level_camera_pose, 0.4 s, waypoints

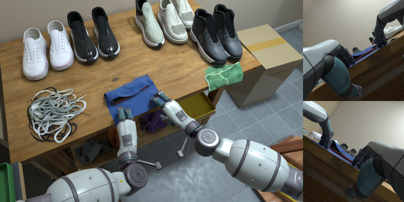R 42 752 468, -46 66 59, -41 -75 53, 69, tips 21 14 153, 30 103 154, 6 103 154. L -89 753 401, -17 66 73, 15 75 -64, 69, tips 21 -14 153, 30 -103 155, 6 -103 155. Base. Camera 1495, 1 83 56, 100 -1 0
R510688367454566559459425553069t500500500i500500500m500500500 L478688350483566573515575436069t500500500i500500500m500500500 B500500500

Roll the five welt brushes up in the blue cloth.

R511688365454567559459425553067i500498500m500499500 L478689349483567573515575435067i501503500m500502500
